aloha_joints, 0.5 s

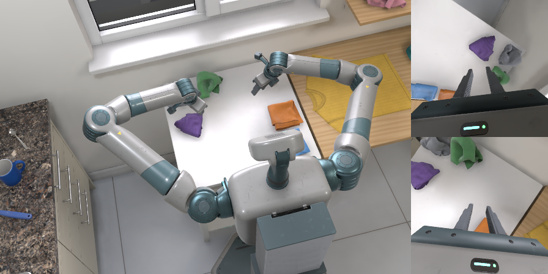R joints 83 38 -80 108 -104 80 44, 649 -118 909, 28 22 -94, 44 -89 -8, 40. L joints 122 43 -118 124 89 -60 24, 574 170 981, 31 -15 -94, 79 58 17, 40. Torso joints 636. Base. Camera -530 254 2536, 52 -5 -85, -22 -97 -8
[2.124, 0.747, -2.063, 2.161, 1.555, -1.055, 0.427, 0.31, 1.447, 0.659, -1.392, 1.887, -1.823, 1.390, 0.772, 0.31, 0.636, 0.000, 0.000, 0.000]

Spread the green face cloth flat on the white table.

[2.125, 0.748, -2.062, 2.161, 1.557, -1.056, 0.426, 0.31, 1.439, 0.409, -1.441, 1.702, -2.015, 1.390, 0.893, 0.31, 0.636, 0.000, 0.000, 0.000]
